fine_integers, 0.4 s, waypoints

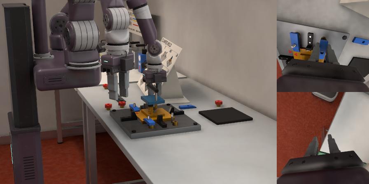R 109 -475 251, 0 -1 -100, 87 49 0, 34. L 419 42 74, 0 0 -100, 100 -2 0, 24. Base. Camera -238 -1699 592, 31 92 -26, 95 -32 -1
10864,-47519,25105,15791,27120,-62,3410,41928,4152,7435,22414,21999,-20,2372,0,0,0

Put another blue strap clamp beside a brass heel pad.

10853,-47480,25120,15793,27121,-86,3410,41938,4219,6443,22405,21982,-16,0,9,4,0
